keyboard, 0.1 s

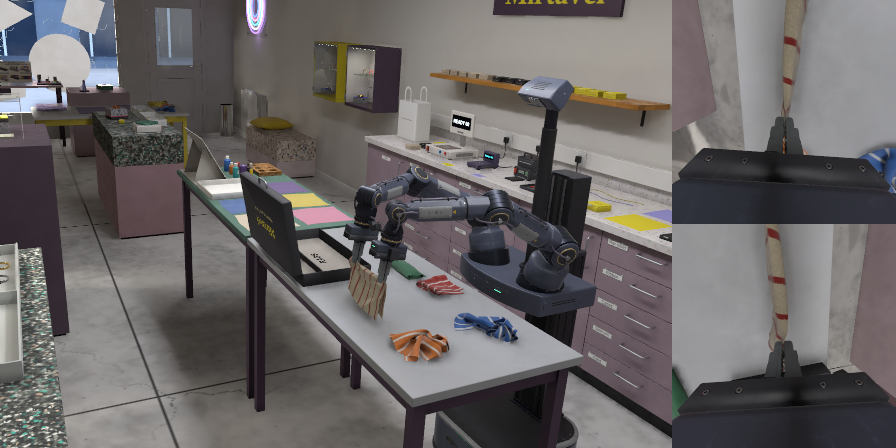R 98 782 2084, -15 98 -8, -89 -17 -41, 2. L 176 781 1913, -16 98 -8, 90 18 41, 2. Base. Camera 1774, 1 30 95, 100 -4 0

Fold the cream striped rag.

R> z2 L> x2
